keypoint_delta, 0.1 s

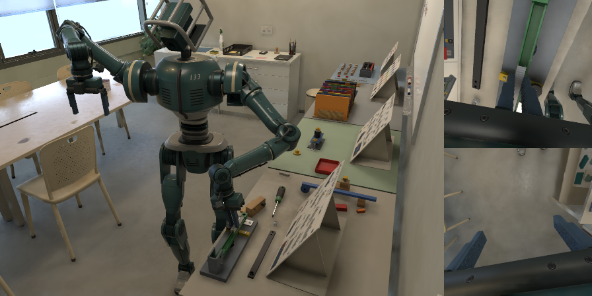R -479 442 1160, 0 100 0, 98 0 -19, 110. L 16 843 1014, 23 97 -11, -88 25 40, 12. Base. Camera 925, -2 46 89, 100 3 0

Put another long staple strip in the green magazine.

R500500500 L499505500506498497497500501 B500500500
